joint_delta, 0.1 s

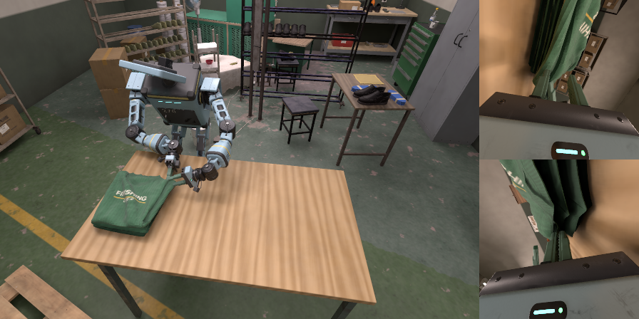R joints 93 -7 -80 73 -11 -73 -9, 660 126 56, 94 8 -32, -32 -1 -95, 3. L joints 109 32 -87 45 -21 66 -2, 701 172 88, 16 -94 -32, 7 -31 95, 35. Torso joints 339. Base. Camera 1582 641 1045, -75 -10 -65, -14 99 1

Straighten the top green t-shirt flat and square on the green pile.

R499500499501499499501501 L501484501495497489505500 B500500500
